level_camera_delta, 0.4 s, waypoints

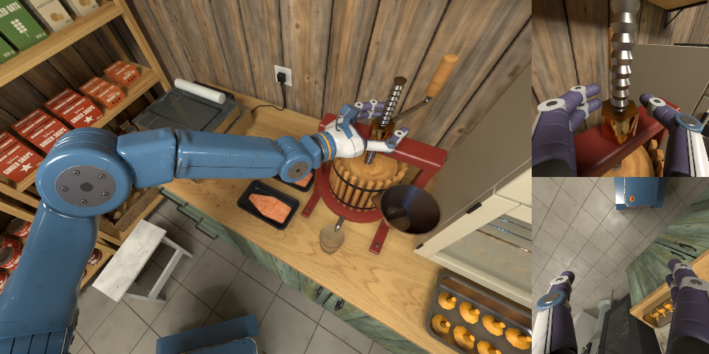R 88 479 -349, 0 100 0, -21 0 98, 126, tips 0 -75 146, 12 74 147, -12 74 147. L 215 392 372, 92 6 39, 39 0 -92, 54, tips 0 36 145, 12 -36 146, -12 -35 146. Camera 821, -11 84 54, 99 13 0

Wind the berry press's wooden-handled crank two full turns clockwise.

R501501500500500500500 L483509494500442501500t500500500i500501500m500499500
